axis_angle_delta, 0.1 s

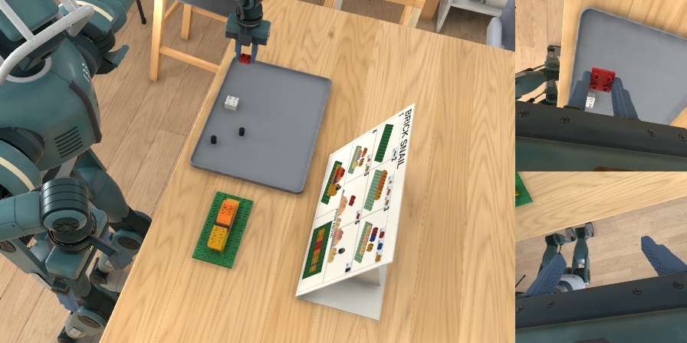R 325 -354 326, 0 0 -100, 0 -100 0, 110. L 366 463 99, 0 0 -100, 100 6 0, 31. Base. Camera 645 -718 1241, -10 58 -81, 96 28 8

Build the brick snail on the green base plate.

right position: 0.0 0.0 0.0
left position: 1.0 -4.9 1.9; rotation: -0.51 0.85 -0.13 0.2; gripper: 0.0
base: 0.0 0.0 0.0
